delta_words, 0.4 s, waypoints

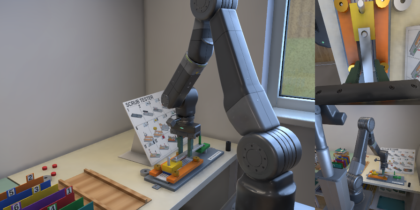R 104 439 1017, 1 100 1, -79 0 61, 32. Base. Camera 508, 0 24 97, 100 1 0

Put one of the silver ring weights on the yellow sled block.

R left 15 up 18 near 2 cw 5 B500500500
